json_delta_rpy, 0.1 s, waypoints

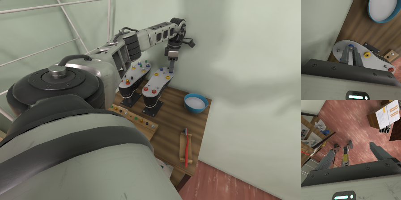R 379 -270 263, 0 0 -100, 0 -100 0, 110. L 513 530 178, 0 0 -100, -69 -73 0, 12. Base. Head 58 44. Camera 84 69 531, 38 61 -69, 85 -53 0

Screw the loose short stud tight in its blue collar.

{"right": {"position": {"x": 0.9, "y": 0.8, "z": -0.8}}, "left": {"position": {"x": 0.4, "y": -0.1, "z": 0.6}, "rotation": {"roll": 0.0, "pitch": 0.0, "yaw": -0.3}, "grip": 0.00}, "base": {"forward": 0.2, "left": 0.1, "turn_left": 0.0}, "head": {"pan": 0.7, "tilt": -0.3}}
